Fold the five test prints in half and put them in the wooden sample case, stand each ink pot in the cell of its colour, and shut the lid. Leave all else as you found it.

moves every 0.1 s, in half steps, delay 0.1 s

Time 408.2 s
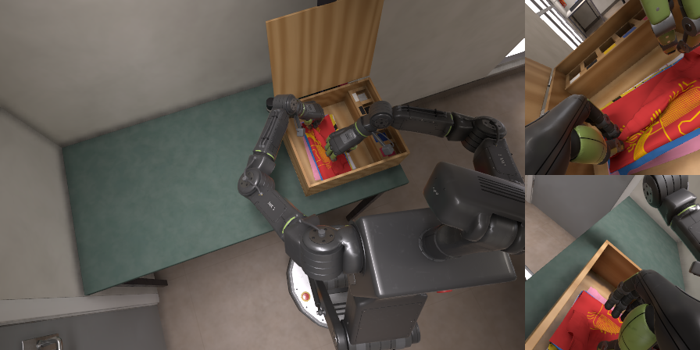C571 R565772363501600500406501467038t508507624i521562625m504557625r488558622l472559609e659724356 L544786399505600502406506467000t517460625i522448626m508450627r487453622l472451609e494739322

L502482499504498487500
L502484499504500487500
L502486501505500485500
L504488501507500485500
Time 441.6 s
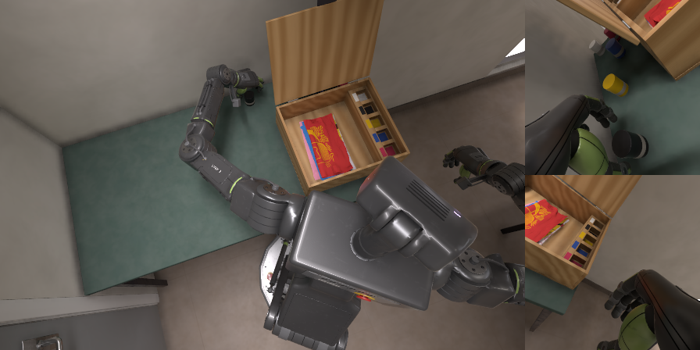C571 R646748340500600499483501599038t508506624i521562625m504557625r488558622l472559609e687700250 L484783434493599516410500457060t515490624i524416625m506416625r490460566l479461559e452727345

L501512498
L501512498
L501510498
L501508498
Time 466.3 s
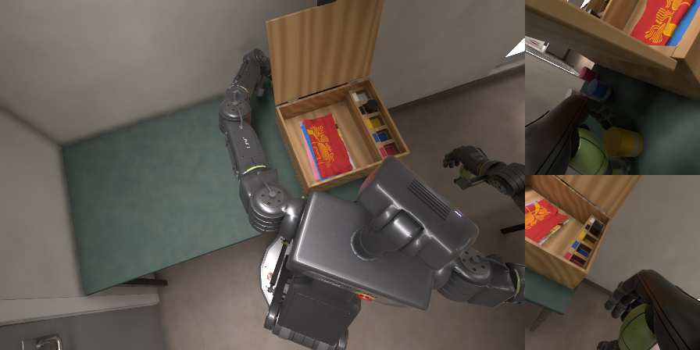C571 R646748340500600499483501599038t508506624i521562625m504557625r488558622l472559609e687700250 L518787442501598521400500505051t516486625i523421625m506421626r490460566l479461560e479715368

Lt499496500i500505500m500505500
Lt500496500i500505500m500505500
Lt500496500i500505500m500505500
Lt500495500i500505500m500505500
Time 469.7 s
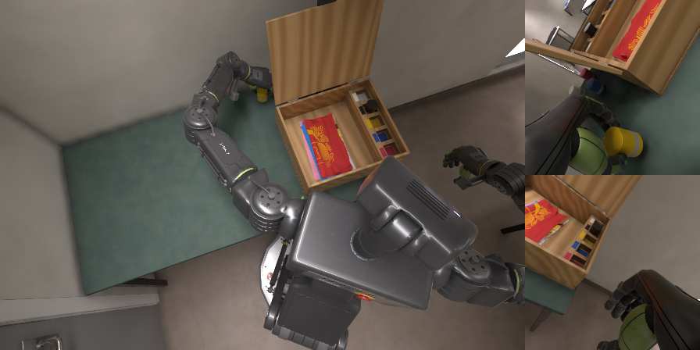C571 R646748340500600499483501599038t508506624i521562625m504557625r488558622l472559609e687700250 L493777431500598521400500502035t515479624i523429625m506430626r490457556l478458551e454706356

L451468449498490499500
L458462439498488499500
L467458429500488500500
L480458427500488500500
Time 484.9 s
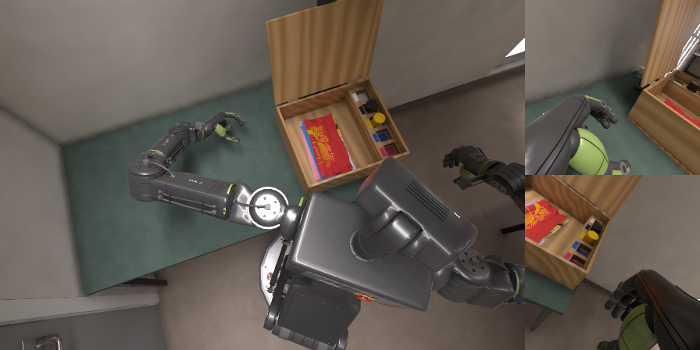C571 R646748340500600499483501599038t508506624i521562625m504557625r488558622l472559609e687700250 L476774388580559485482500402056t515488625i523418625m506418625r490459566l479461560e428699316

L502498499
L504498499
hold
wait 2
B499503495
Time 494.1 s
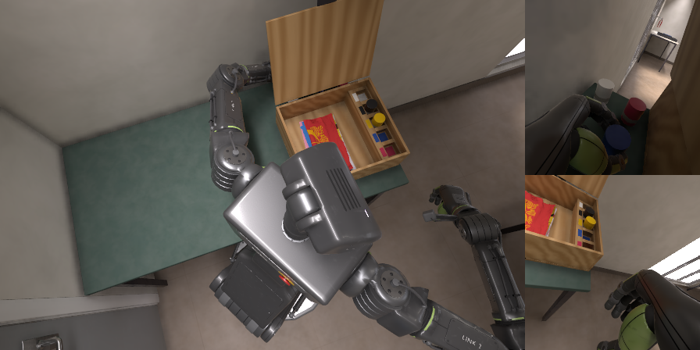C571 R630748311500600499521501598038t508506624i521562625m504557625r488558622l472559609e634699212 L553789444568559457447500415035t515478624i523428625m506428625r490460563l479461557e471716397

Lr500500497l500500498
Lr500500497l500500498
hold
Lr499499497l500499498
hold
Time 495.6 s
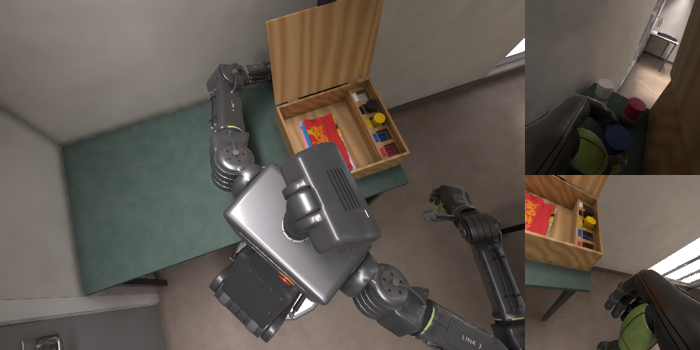C571 R630748311500600499521501598038t508506624i521562625m504557625r488558622l472559609e634699212 L552788443568559457447500415035t515478624i524428625m507428625r490458556l478458551e469714397

L457486483
L448488480
L438492477
L435494474
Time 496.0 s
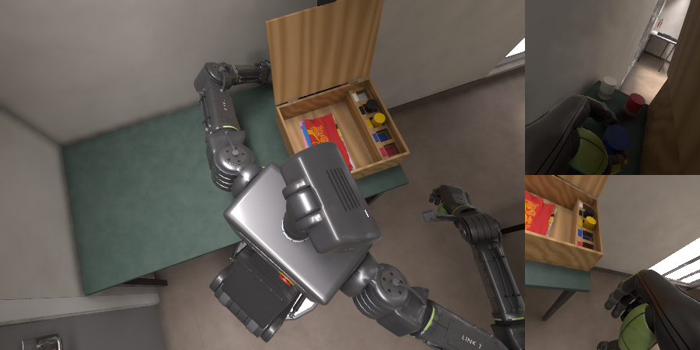C571 R630748311500600499521501598038t508506624i521562625m504557625r488558622l472559609e634699212 L542786440569559457447499415035t515478624i524428625m507428625r490458556l478458551e457711396

L435492474
L434494476
L432496475
L435496474
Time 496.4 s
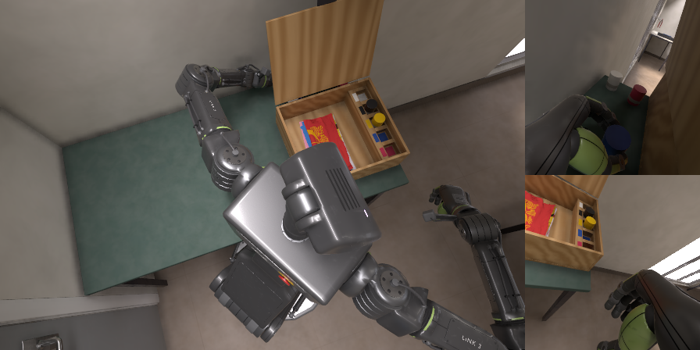C571 R629748311500600499521501598038t508506624i521562625m504557625r488558622l472559609e634699212 L527785435569559457447499415035t515478624i524429625m507428625r490458556l478458551e446708391

L437494474
L438492477
L441492476
L442490476
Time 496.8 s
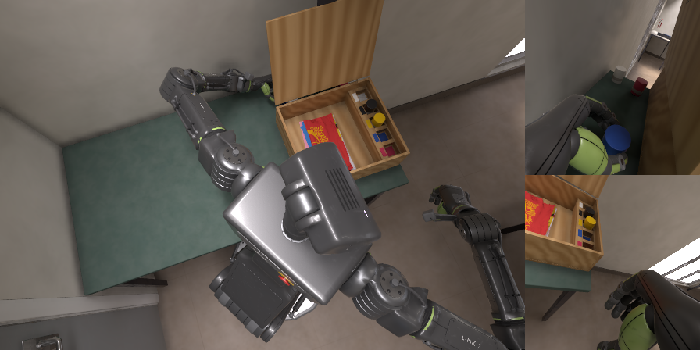C571 R629748311500600499521501598038t508506624i521562625m504557625r488558622l472559609e634699212 L513785430569559457447499415035t515478624i524429625m507428625r490458556l478458551e437705386

L445484475
L445474469500498500500
L445462462
L450452460
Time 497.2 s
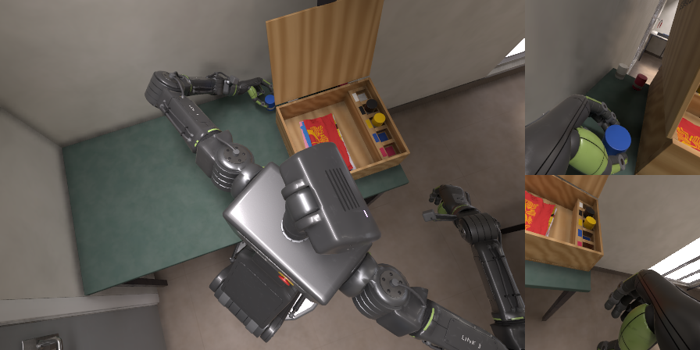C571 R629748311500600499521501598038t508506624i521562625m504557625r488558622l472559609e634699212 L501781423569559458448499415035t515478624i524429625m507428625r490458556l478458551e426699379

L460450459
L475450459500498500500
L491450462e461478450
L503454463498498499500e466484452
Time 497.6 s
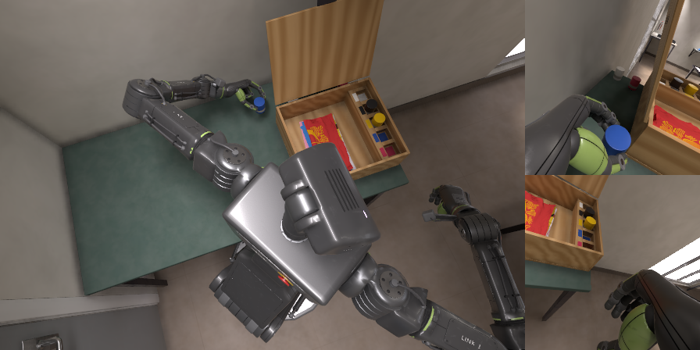C571 R629748311500600499521501598038t508506624i521562625m504557625r488558622l472559609e634699212 L493772416569559458449499414035t515478624i524429625m507428625r490458556l478458551e418694370

L512456462498496499500
L516456455500496500500
L520456449
L521460450500498500500
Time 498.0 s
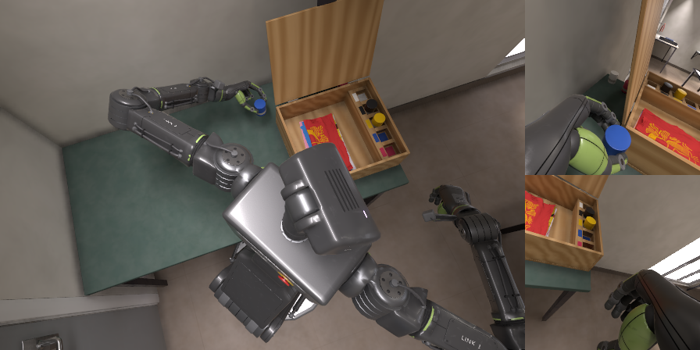C571 R629747311500600499521501598038t508506624i521562625m504557625r488558622l472559609e634700212 L496761406570559460451499413035t515478624i524429625m507428625r490458556l478458551e411688358

L520466456500496500500
L517472465
L512480474
L506490487
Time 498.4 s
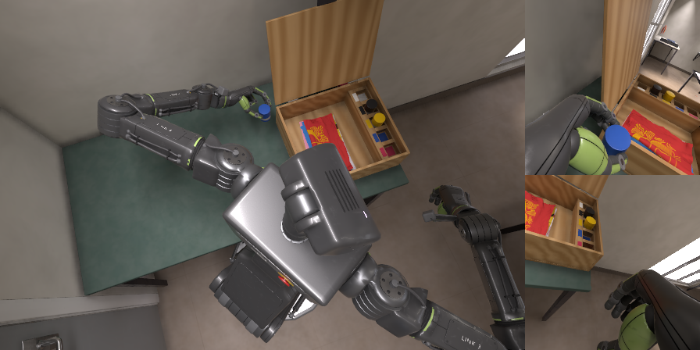C571 R629748310500600499521501598038t508506624i521562625m504557625r488558622l472559609e634700212 L499755398571559462453499412035t515478624i524429625m507428625r490458556l478458551e409685353

hold
hold
hold
hold
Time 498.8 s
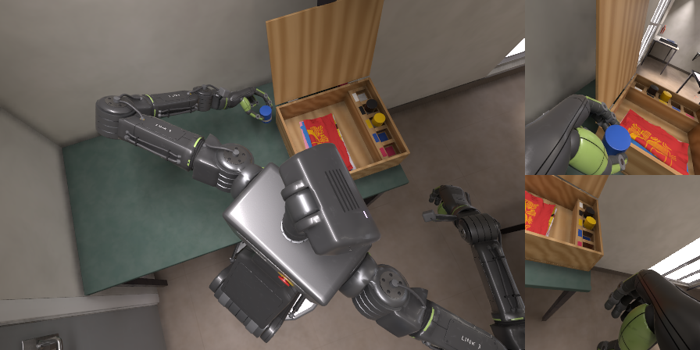C571 R629748311500600499521501598038t508506624i521562625m504557625r488558622l472559609e634700212 L500754397571559462453499412035t515478624i524429625m507428625r490458556l478458551e409684352

L502498501
L502500501
Lt503485497
hold
hold
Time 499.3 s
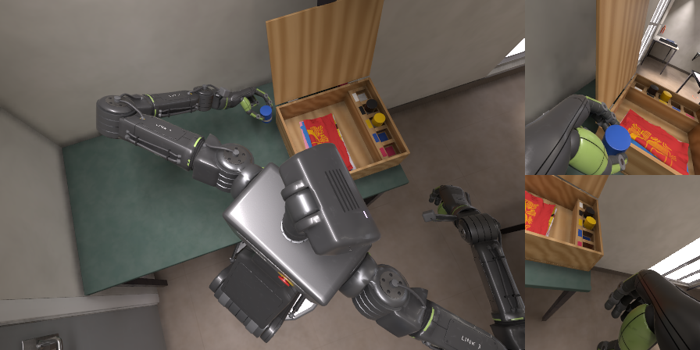C571 R629748311500600499521501598038t508506624i521562625m504557625r488558622l472559609e634700212 L500754397571559461453499412035t515478624i524428625m507428625r490458556l478458551e409685353

L512496495500498500500
L525496493500494500500
L541496489500492500500
L552496487500492500500t500485497m499507498
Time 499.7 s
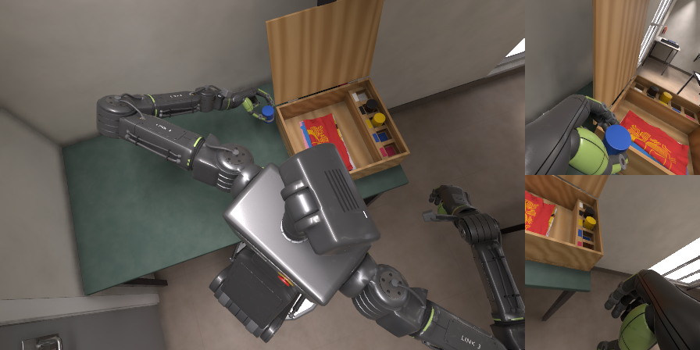C571 R629747310500600499521501598038t508506624i521562625m504557625r488558622l472559609e634700212 L504754396572559464456499410035t516478624i524428625m507428625r490458556l478458551e409686354

L563496484500490500500
L572496482500488500500
L576496483502486501500
L576496485502486501500
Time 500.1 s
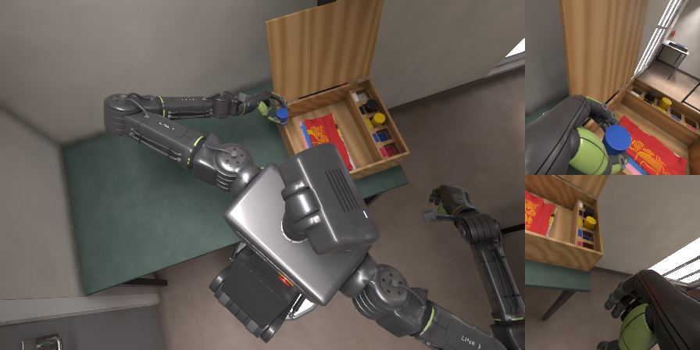C571 R629748310500600499521501598038t508506624i521562625m504557625r488558622l472559609e634700212 L519754393575558469463499407035t515478624i524429625m506428625r490458556l478458551e412694360

L576496485500486500500e540532560
L574496489500486500500e558502584
L576496492502484501500
L578498490500482500500
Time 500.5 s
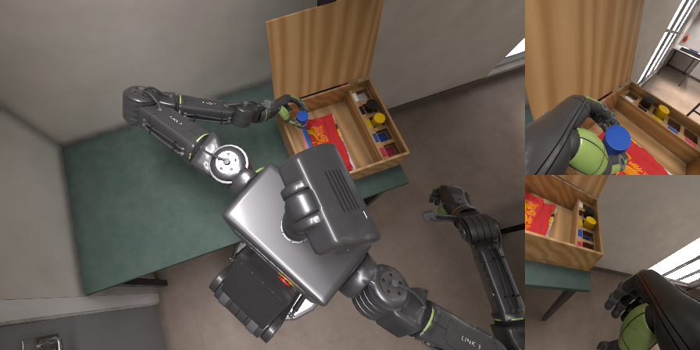C571 R629748310500600499521501598038t508506624i521562625m504557625r488558622l472559609e634700212 L535753391578559478473499404035t515478624i524429625m506428625r490458556l478458551e424697376

Re498500499 L580496493500480500500e605506588
L580498493500478500500e609526575
L580500493500476500500e619538563
L581498495502474501500e622546552
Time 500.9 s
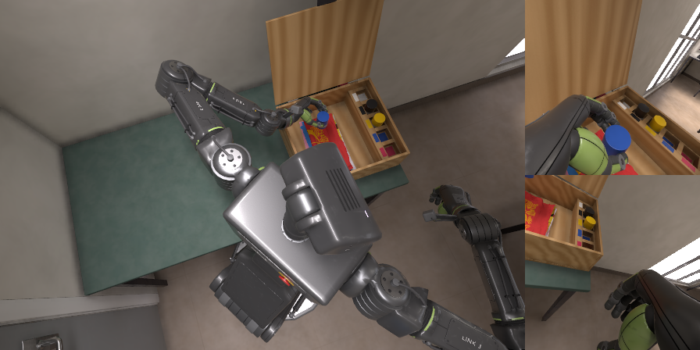C571 R630748311500600499521501598038t508506624i521562625m504557625r488558622l472559609e634700212 L553753390580559490488499401035t515478624i524429625m506428625r490458556l478458551e448701394

L581498495502476501500e619554534
L579498495500476500500e613560520
L575498495500476500500e607564505
L571498494502476501500e600568493
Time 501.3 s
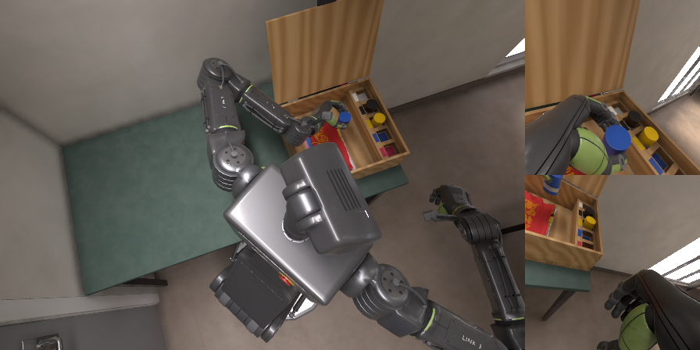C571 R630748311500600499521501598038t508506624i521562625m504557625r488558622l472559609e634700212 L569753389581559503504499400035t515478624i524429625m506428625r490458556l478458551e467710398

L563496492502476501500e594568480
L557498490500474500500e590568471
L553500489501472498500e590562465
L552500487501472498500e590556458
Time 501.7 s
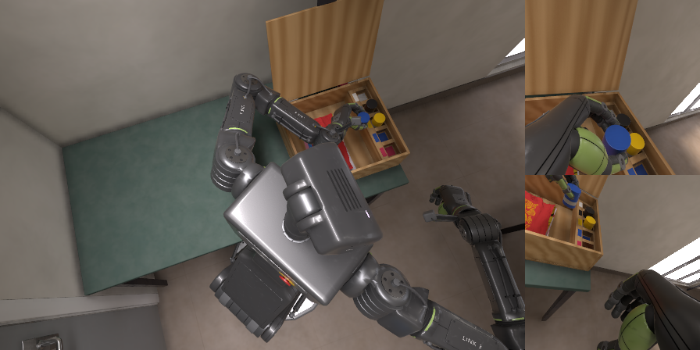C571 R630748310500600499521501598038t508506624i521562625m504557625r488558622l472559609e634700212 L584753388579559518523499403035t515478624i524429625m506428625r490458556l478458551e488725394

L550500486501472498500e586550451
L548504485500472500500e581544445
L544506486502472501500e576538442
L540510487502472501500t500485497e571536438
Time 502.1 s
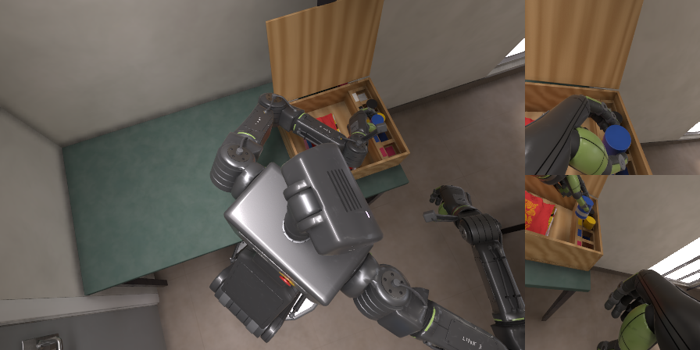C571 R630748310500600499521501598038t508506624i521562625m504557625r488558622l472559609e634700212 L597755385572559536545499411035t515478624i524429625m506428625r490458556l478458551e511738381

L536510490501472498500e563530436
L532514491501474498500e555526437
L525524493500480500500e540524443
L516534496500486500500e523526451
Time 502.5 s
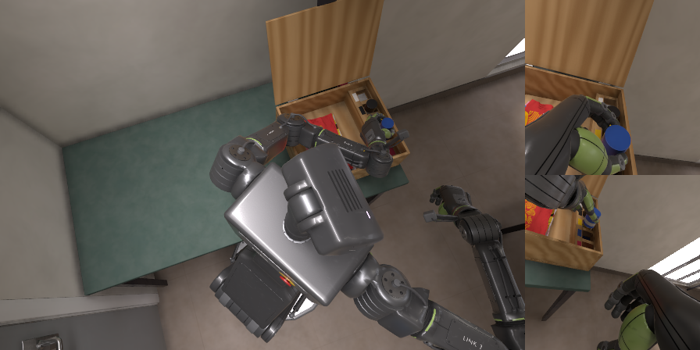C571 R630748310500600499521501598038t508506624i521562625m504557625r488558622l472559609e634700212 L605758384563559550562499422035t514478624i524429625m506428625r490458556l478458551e523744367

L509532498e508526459
L504528499501496498500e502524467
L500516500e502514480
hold
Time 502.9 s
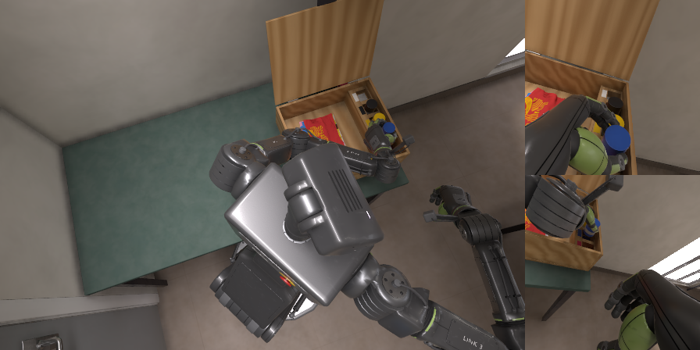C571 R630748310500600499521501598038t508506624i521562625m504557625r488558622l472559609e634700212 L607765384561559554567499426035t514478624i524429625m506428625r490458556l478458551e524749360

hold
hold
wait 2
L496496501
L494496500
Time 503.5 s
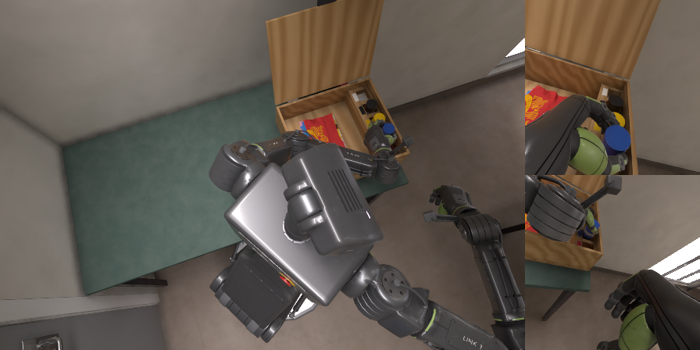C571 R630748310500600499521501598038t508506624i521562625m504557625r488558622l472559609e634700212 L607766384561559554567499425035t514478624i524429625m506428625r490458556l478458551e524749360

hold
hold
hold
L499498502
L501500504
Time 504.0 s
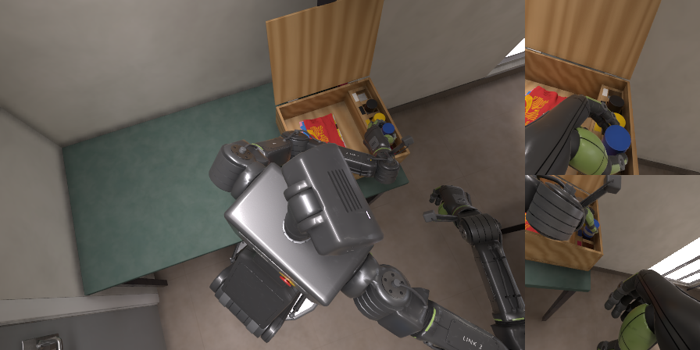C571 R630748310500600499521501598038t508506624i521562625m504557625r488558622l472559609e634700212 L607765384561559554567499425035t514478624i524429625m506428625r490458556l478458551e523749360

L502502507
L504502507
L502504507
L501506504
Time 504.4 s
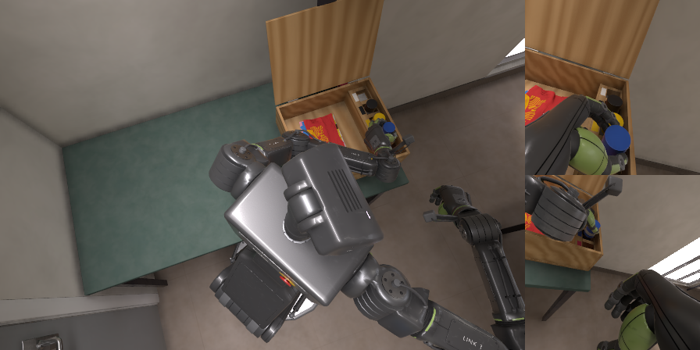C571 R630748310500600499521501598038t508506624i521562625m504557625r488558622l472559609e634700212 L608767386561559554567499425035t514478624i524429625m506428625r490458556l478458551e524749360

L498506501
L498506499
L498508499
L496510499
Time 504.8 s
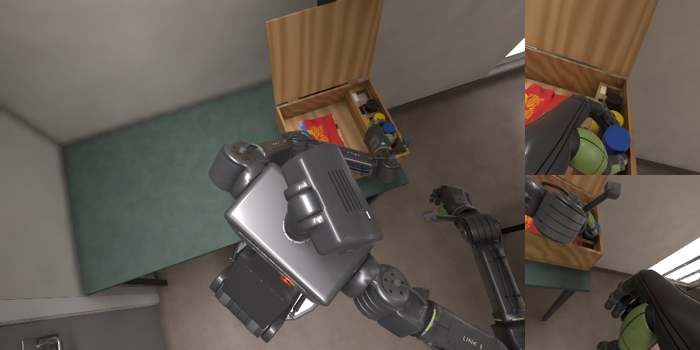C571 R630748310500600499521501598038t508506624i521562625m504557625r488558622l472559609e634700212 L608769386561558554567499425035t514478624i524429625m506428625r490458556l478458551e524750360

L496510499
L496508499
L498508499
L498508499
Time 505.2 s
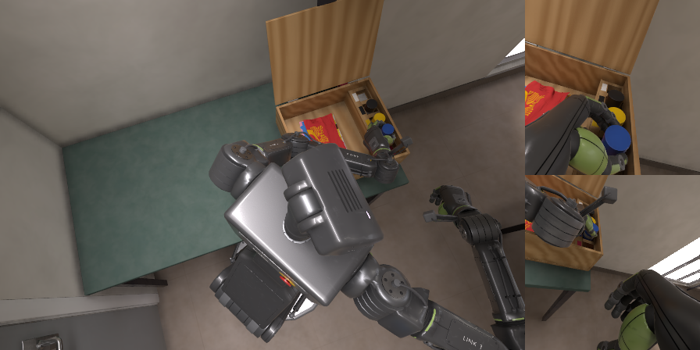C571 R630748310500600499521501598038t508506624i521562625m504557625r488558622l472559609e634700212 L608771386561559554567499425035t514478624i523429625m506428625r490458556l478458551e523750359

L496508499
L496508499
L498508501
L498508499e503496505
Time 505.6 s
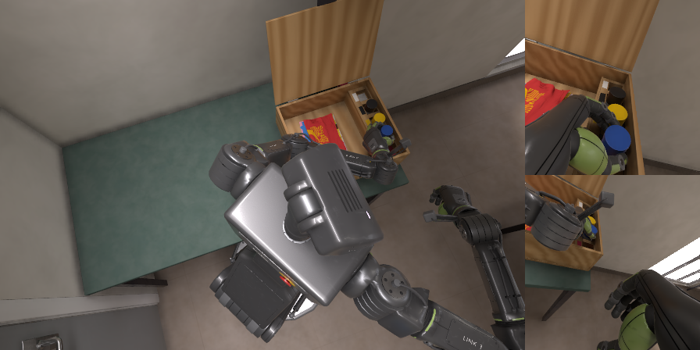C571 R630748310500600499521501598038t508506624i521562625m504557625r488558622l472559609e634700212 L608774386561559554567499425035t514478624i523429625m506428625r490458556l478458551e523751358

L496508499e504492507
hold
L498498499500500500500
L498498501
